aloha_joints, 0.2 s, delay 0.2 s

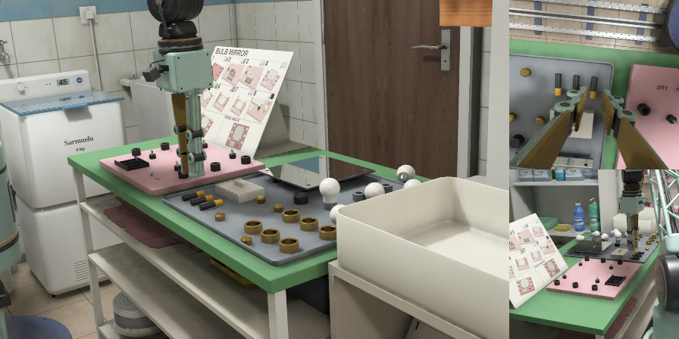R joints 63 38 97 0 45 -60, 400 -710 81, 0 0 -100, 4 100 0, 28. Torso joints 51. Base. Camera -164 -1891 430, 50 82 -27, 84 -53 -7
[1.092, 0.666, 1.695, 0.005, 0.779, -1.053, 0.16, 0.051, 0.000, 0.000, 0.000]

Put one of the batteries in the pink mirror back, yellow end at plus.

[1.097, 0.684, 1.712, -0.001, 0.744, -1.049, 0.16, 0.051, 0.000, 0.000, 0.000]
